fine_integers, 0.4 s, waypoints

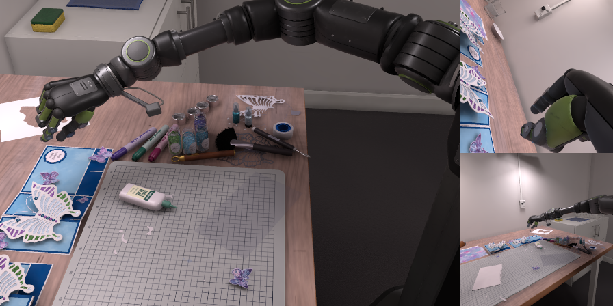R 544 -590 116, 48 -31 -82, 88 9 47, 9, tips 16 32 113, 19 65 113, 6 50 70, -12 46 64, -26 44 58. Camera 780 186 676, -50 -59 -63, -76 65 0
54368,-58979,11589,17892,18087,1569,925,1644,3225,11286,1885,6535,11265,622,5005,7043,-1216,4589,6366,-2595,4377,5792

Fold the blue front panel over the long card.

54409,-58945,8924,17840,18078,1703,982,1651,3200,11292,1844,6853,11293,621,5053,7061,-1216,4587,6419,-2642,4378,5761
